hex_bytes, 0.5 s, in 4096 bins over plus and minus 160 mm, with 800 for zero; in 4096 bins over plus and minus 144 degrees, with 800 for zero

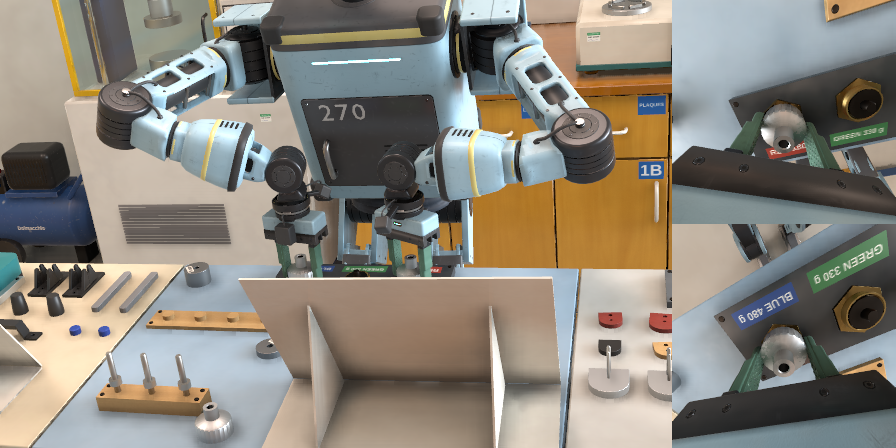R -166 824 1649, 0 100 0, 88 0 -48, 55. L 37 821 1595, 0 100 0, -72 0 69, 55. Base. Camera 862, -5 41 91, 99 12 0

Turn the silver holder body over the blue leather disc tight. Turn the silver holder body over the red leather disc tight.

7FF7FE8048027FEB629687FE8058057FE7FFB6196D800800800
